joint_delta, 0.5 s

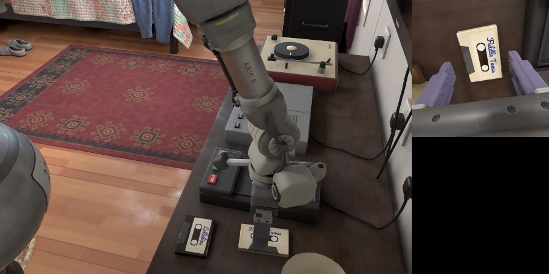R joints 27 69 3 87 -8 24 22, 506 -217 61, 0 0 -100, 65 76 0, 78. Torso joints 237. Camera 169 -595 645, 39 70 -60, 87 -50 -1

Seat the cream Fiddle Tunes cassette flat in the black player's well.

R500564498437501496496500
